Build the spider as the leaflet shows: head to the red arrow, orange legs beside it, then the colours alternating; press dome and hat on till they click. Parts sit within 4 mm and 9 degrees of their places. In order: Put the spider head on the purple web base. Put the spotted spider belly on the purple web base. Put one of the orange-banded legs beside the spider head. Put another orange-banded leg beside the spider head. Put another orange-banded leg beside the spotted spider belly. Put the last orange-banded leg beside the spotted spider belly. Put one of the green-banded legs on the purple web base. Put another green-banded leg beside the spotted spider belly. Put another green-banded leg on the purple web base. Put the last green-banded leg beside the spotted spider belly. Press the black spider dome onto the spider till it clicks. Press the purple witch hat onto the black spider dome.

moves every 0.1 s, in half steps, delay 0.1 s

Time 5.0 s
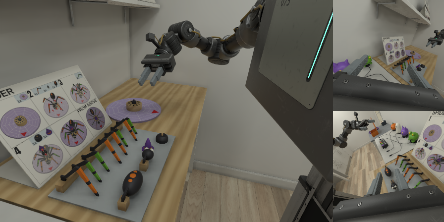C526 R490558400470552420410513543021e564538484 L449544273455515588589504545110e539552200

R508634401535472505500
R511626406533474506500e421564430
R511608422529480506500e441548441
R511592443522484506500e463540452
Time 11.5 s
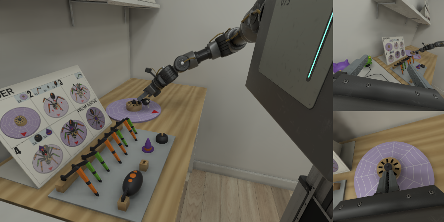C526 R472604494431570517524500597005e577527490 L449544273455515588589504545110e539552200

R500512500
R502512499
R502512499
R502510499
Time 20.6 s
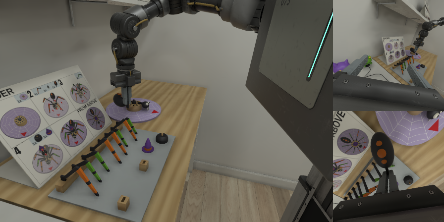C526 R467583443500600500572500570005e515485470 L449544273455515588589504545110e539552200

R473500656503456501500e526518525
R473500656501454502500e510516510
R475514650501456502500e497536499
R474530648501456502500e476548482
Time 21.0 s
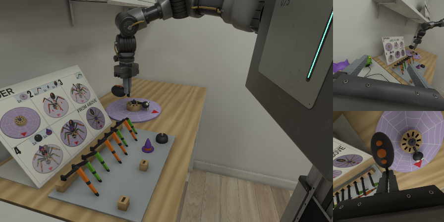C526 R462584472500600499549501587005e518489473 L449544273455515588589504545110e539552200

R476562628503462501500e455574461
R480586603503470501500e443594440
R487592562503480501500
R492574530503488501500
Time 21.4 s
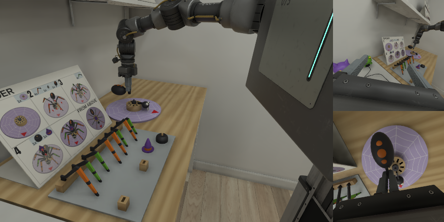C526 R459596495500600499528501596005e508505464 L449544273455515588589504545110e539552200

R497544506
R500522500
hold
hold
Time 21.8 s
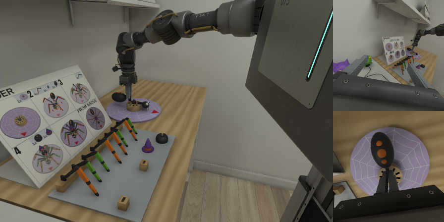C526 R458603497500600500525500597005e507511460 L449544273455515588589504545110e539552200

hold
hold
hold
R499502498
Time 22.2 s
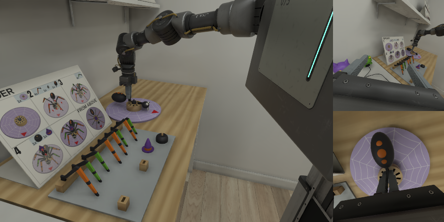C526 R458604497500600500525500597005e507511460 L449544273455515588589504545110e539552200

R497508499
R496512500
R498514501
R497514499
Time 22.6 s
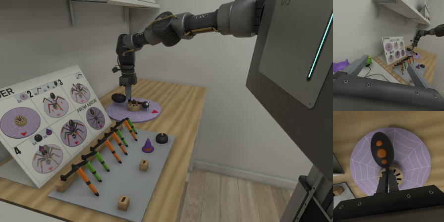C526 R458605497500600500525500597005e505514458 L449544273455515588589504545110e539552200

R500512500
R500512500
R501512502
R500514500
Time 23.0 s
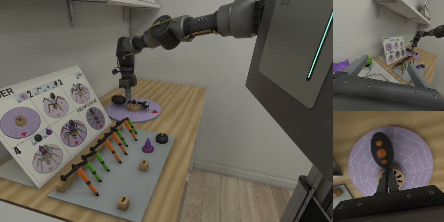C526 R458608497500600500525500597005e505516457 L449544273455515588589504545110e539552200

R500512500
R500510500
hold
hold
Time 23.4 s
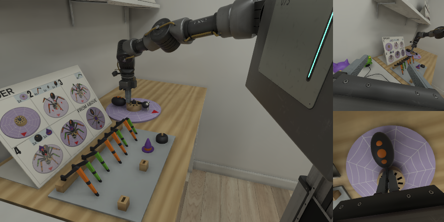C526 R457609497500600500525500597005e505518456 L449544273455515588589504545110e539552200

hold
R500500500500500500510
R500500500500500500509
hold
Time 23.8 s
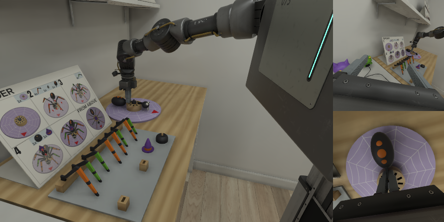C526 R457610497500600500525500597015e505518456 L449544273455515588589504545110e539552200

R501494502
R502474499
R502448499
R501426493499500503500
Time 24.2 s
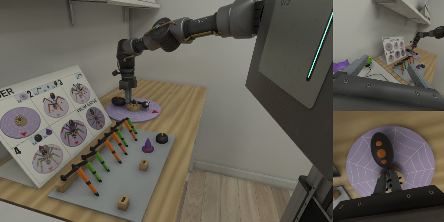C526 R458607497500600500525500597014e506513459 L449544273455515588589504545110e539552200

R503422485500500504500
R505442460501500511500
R505470435504500516500
R504490417506500522500
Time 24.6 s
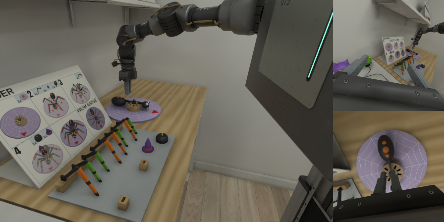C526 R458595493495600502525500597014e516500472 L449544273455515588589504545110e539552200

R501496405505500525506
R501498401504500528500
R502498398504498528500
R504498399506498527500
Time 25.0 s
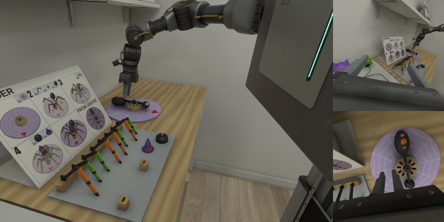C526 R458594476479598506525499597020e528499481 L449544273455515588589504545110e539552200

R504498399506500527500
R505498400506500527500
R505500400504500528500
R504498401504498528500e484510488
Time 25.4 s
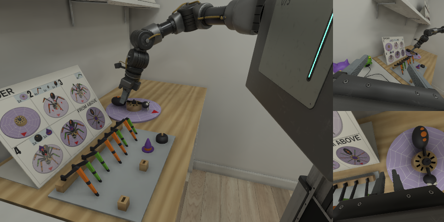C526 R459593457462592510525499597020e529501481 L449544273455515588589504545110e539552200

R504498401506498527500e471512482
R503496400506498527500
R505496403505500525500
R504496410505500525500
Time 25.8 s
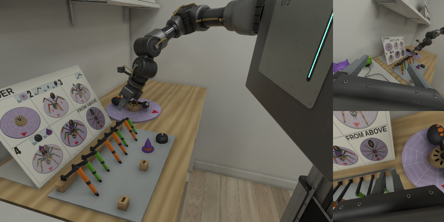C526 R459593438447584513524500597020e523504477 L449544273455515588589504545110e539552200

R504496422505500520500
R503498448503500514500
R501500469502500508500
R501500490
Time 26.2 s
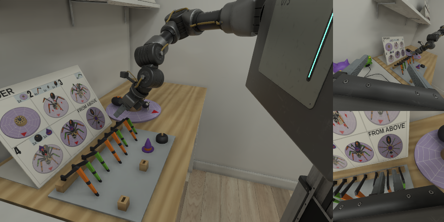C526 R459592425437576516524500597020e516508471 L449544273455515588589504545110e539552200

hold
R500500500
hold
hold
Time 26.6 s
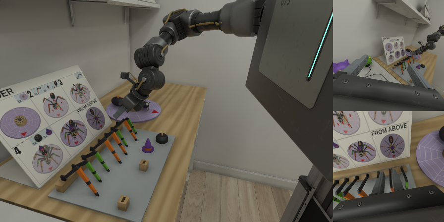C526 R459592424437576516524500597020e516509470 L449544273455515588589504545110e539552200

R501512502
R502524503
R502540503
R501546502e506526499
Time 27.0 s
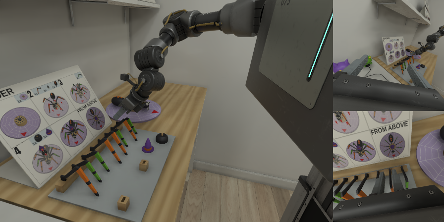C526 R460595425437576516524500597020e517511471 L449544273455515588589504545110e539552200

R500546500e503524498
R499536498e502518499
R500520500
hold
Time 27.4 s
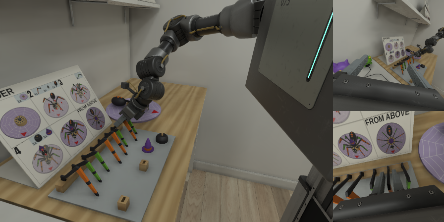C526 R459603425437576516524500597020e517515470 L449544273455515588589504545110e539552200

hold
R502500499501500502480
hold
R502500499500500500500
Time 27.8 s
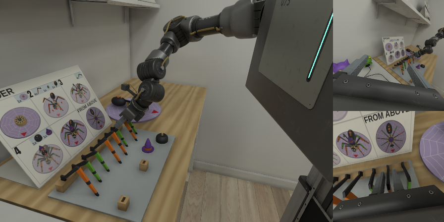C526 R460603425436575516524500597020e517515470 L449544273455515588589504545110e539552200

hold
hold
hold
hold
hold
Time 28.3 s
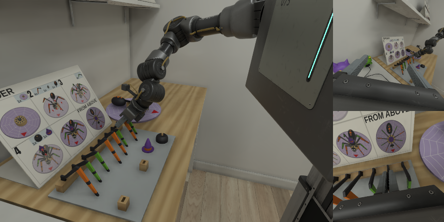C526 R460603425436575516524500597005e517515470 L449544273455515588589504545110e539552200

R500478500
R499454503
R501432506498498501500
R504428519500496500500
R511448547500490500500
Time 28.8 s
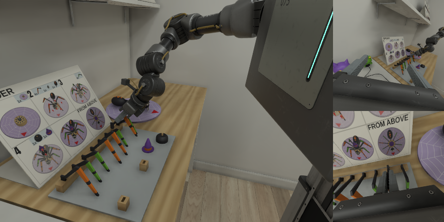C526 R460595425436575515523500597005e519509473 L449544273455515588589504545110e539552200

R516474576500482500500
R525494605500476500500
R527498620498470501500
R529498628498470501500e644476563
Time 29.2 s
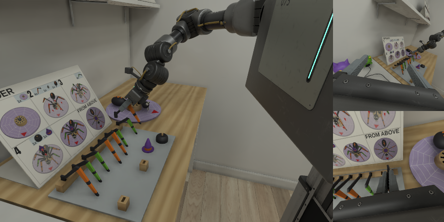C526 R463590440435576508513500599005e541506487 L449544273455515588589504545110e539552200

R528498629499468503500
R527498625501468502500
R529500628501468502500
R530500630500470500500
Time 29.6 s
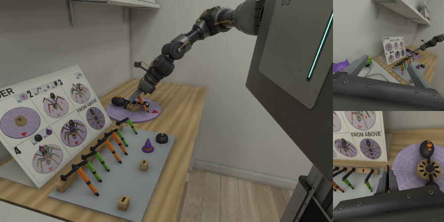C526 R469590463435576495492500600005e563502494 L449544273455515588589504545110e539552200

R530500630498470501500
R530504626500472500500
R530512617500472500500
R524524595500478500500
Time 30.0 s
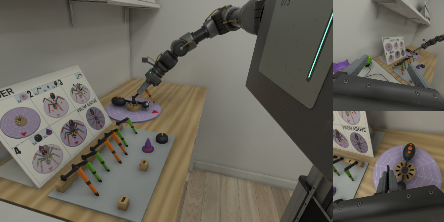C526 R475590488437575482473500596005e570501495 L449544273455515588589504545110e539552200

R518532572500482500500
R509534541
R504528519
hold
